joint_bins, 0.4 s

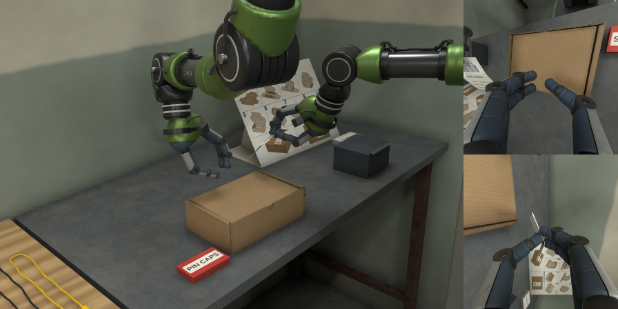R joints -25 -17 103 -3 -66 11, 480 -66 189, 84 23 -49, 48 12 87, 0, tips 0 -4 144, 12 6 146, -12 10 146. L joints -8 17 66 -7 -100 -87, 494 102 145, -27 -51 -82, -10 86 -50, 12, tips 0 15 145, 12 -15 147, -12 -14 146. Torso joints 827. Base. Camera -328 653 575, 75 -54 -38, -60 -80 -5

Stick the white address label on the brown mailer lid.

77 134 107 120 160 172 1 128 128 128 128 128 128 128 128 128 150 154 77 162 113 169 26 128 128 128 128 128 128 128 128 128 128 128 128 128
